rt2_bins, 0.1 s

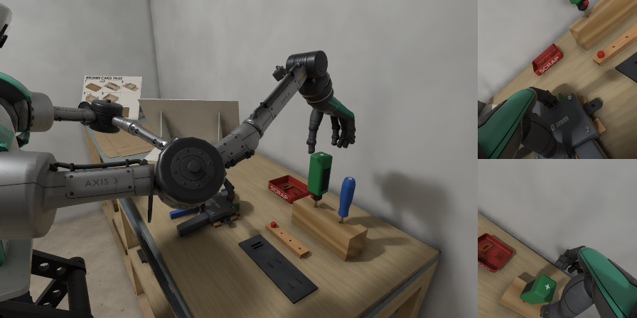R 718 -198 265, 1 0 -100, 100 1 1, 74, tips 15 2 124, 21 91 125, 4 92 125, -12 92 122, -28 94 108. L 516 11 44, 3 -1 -100, -100 1 -3, 76, tips 15 1 125, 23 -91 126, 6 -91 125, -10 -43 56, -22 -42 51. Base. Camera 190 -630 508, 49 77 -40, 84 -54 0

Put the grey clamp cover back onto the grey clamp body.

0 128 128 128 128 128 128 57 128 128 128 128 128 128 128 128 128 128 128 128 128 128 128 128 129 127 129 127 127 90 128 128 128 128 128 128 128 128 128 128 128 128 128 128 128 128 128 128
